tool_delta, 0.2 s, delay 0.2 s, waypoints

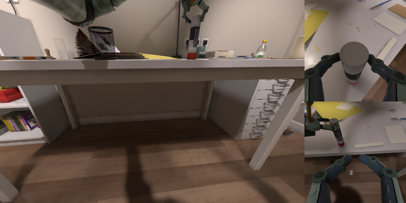R 248 -209 247, -9 50 86, 99 0 11, 7, tips 0 -9 97, 0 9 97. L 152 -120 431, 57 50 66, 76 0 -66, 28, tips 0 18 96, 0 -21 96. Head 39 23. Camera 756, 0 39 92, 100 0 0

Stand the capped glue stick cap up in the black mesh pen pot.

R500500500500500500499t500501500i500500501 L520499489500501500485t500474487i500537479
